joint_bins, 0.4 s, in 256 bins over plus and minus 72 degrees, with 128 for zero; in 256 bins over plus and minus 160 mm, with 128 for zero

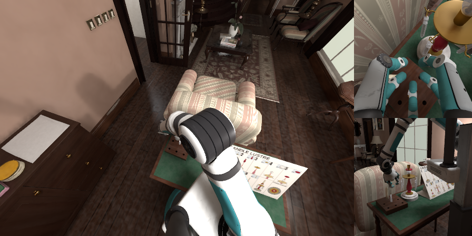R joints -77 45 105 -48 54 -73, 314 432 938, 55 -30 -78, -83 -22 -51, 40, tips 0 -31 147, 30 -9 147, 14 18 146, -18 25 147, -21 -7 146. Torso joints 771. Base. Camera -8 239 1705, 41 38 -83, 69 -73 0

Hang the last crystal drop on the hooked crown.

122 125 140 103 117 132 64 128 128 128 128 128 128 128 128 128 128 128 128 128 128 128 128 128 128 128
